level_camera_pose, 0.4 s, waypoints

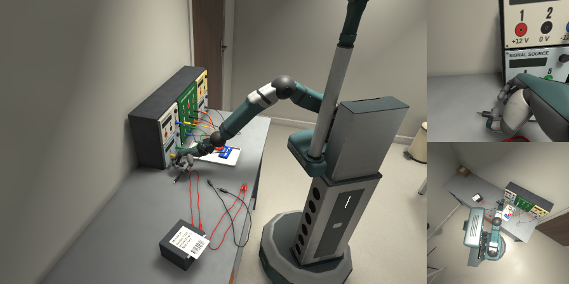R -161 816 912, -41 71 -58, -82 0 58, 12, tips 17 28 106, 18 66 108, 6 44 74. Base. Camera 857, 0 58 81, 100 0 0
R460704478459571442418500558012t500500500i500500500m500500500 B500500500

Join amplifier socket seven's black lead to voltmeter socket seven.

R458713475460571442418500557012
